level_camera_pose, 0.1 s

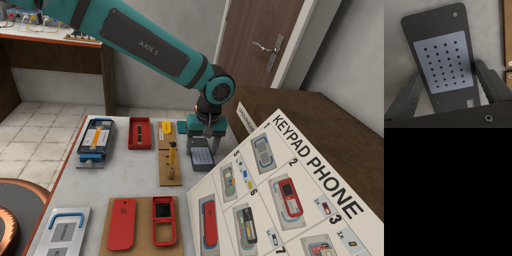R 96 436 506, 2 100 -1, -99 2 -15, 71. Camera 450, 9 57 82, 99 -15 0
R524609376502600499401502485071

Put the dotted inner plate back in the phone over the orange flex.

R524607376502600499401502485067
